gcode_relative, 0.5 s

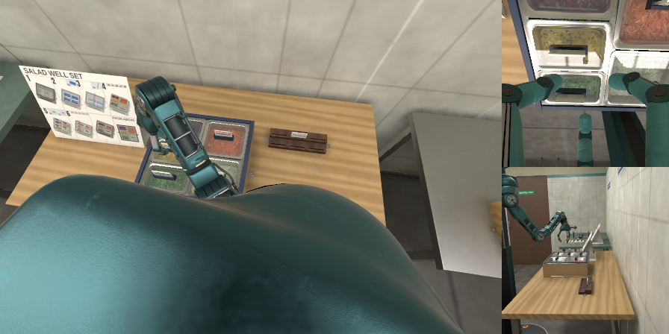R 266 432 256, -4 -2 -100, -12 -99 2, 64, tips 0 -40 152, 35 20 153, -35 20 152. Base. Camera 82 30 846, 35 20 -91, 49 -87 0

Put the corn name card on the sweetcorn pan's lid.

G91 G1 X-22.6 Y-53.3 Z35.1 A0.9 B-2.0 C1.5 S64.3
